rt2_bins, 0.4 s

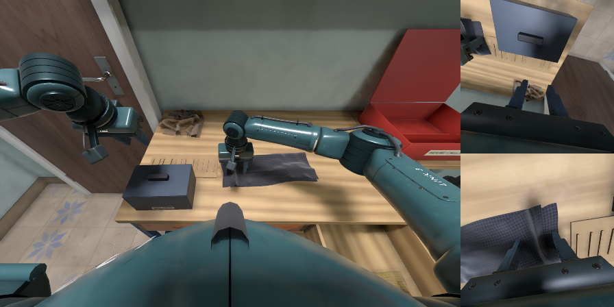R 461 -18 802, 0 0 -100, -5 100 0, 60. L 418 250 996, 40 0 -92, 0 100 0, 38. Base. Head 0 49. Camera 107 0 1297, 66 0 -75, 0 -100 0

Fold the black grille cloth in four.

0 128 126 121 128 128 128 115 128 128 128 128 128 128 167 128 128 128 128 128
